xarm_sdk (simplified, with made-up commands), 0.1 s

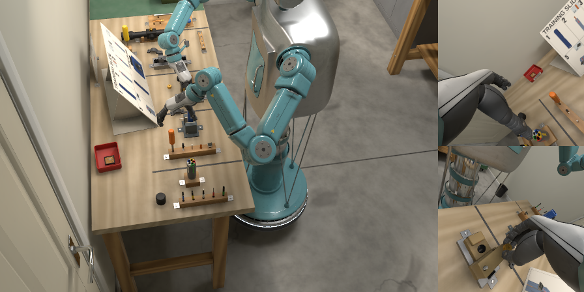R 396 -105 916, 0 -1 -100, -36 93 -1, 11, tips 14 33 124, 25 59 125, 6 60 125. L 456 258 1133, 0 0 -100, -100 0 0, 96, tips 15 12 123, 21 -106 124, 4 -106 125. Base. Camera 517 1360 2375, -12 -61 -78, -99 16 2
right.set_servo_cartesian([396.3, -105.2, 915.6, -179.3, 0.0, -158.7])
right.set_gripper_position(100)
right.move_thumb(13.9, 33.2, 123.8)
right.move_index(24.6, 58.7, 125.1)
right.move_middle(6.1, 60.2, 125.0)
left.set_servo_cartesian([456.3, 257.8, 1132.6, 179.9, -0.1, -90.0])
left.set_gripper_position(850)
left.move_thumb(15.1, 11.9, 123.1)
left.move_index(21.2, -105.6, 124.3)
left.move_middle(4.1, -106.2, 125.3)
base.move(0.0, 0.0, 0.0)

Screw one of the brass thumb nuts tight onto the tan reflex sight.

right.set_servo_cartesian([397.1, -105.6, 915.7, -179.6, 0.3, -181.7])
right.set_gripper_position(0)
right.move_thumb(16.9, 43.2, 120.8)
right.move_index(22.6, 52.7, 123.1)
right.move_middle(6.1, 55.2, 123.0)
left.set_servo_cartesian([456.4, 257.9, 1132.8, 180.0, 0.0, -90.0])
base.move(-0.1, 0.1, 0.0)
